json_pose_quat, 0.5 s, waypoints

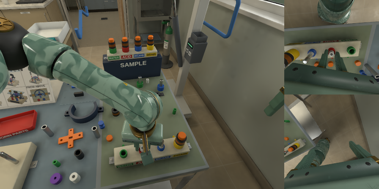R 405 -370 1079, 0 0 -100, -1 -100 0, 110. L 351 23 912, 0 0 -100, 3 100 0, 23. Base. Head 5 45. Camera 152 7 1364, 70 6 -71, 9 -100 0
{"right": {"position": [0.405, -0.370, 1.079], "rotation": [0.000, 1.000, -0.003, -0.001], "gripper": 0.110}, "left": {"position": [0.351, 0.023, 0.912], "rotation": [0.002, -0.014, -1.000, -0.001], "gripper": 0.023}, "base": [0.000, 0.000, 0.000], "head": [0.086, 0.785]}

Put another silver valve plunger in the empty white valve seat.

{"right": {"position": [0.405, -0.369, 1.079]}, "left": {"position": [0.359, 0.028, 0.931], "rotation": [0.002, -0.001, -1.000, -0.002], "gripper": 0.028}}
